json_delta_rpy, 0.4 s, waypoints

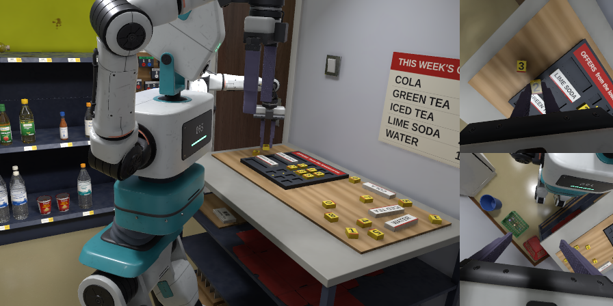R 340 -153 424, 0 0 -100, 0 100 0, 128. L 188 680 78, 0 1 -100, 96 26 0, 27. Base. Camera 536 -972 584, -28 91 -31, 95 31 5

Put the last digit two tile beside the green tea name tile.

{"right": {"position": {"x": 0.7, "y": -0.9, "z": -0.6}}, "left": {"position": {"x": 62.7, "y": -95.2, "z": 0.0}, "rotation": {"roll": -0.2, "pitch": 0.0, "yaw": -35.2}, "grip": 0.00}, "base": {"forward": -0.4, "left": 0.0, "turn_left": 0.0}}
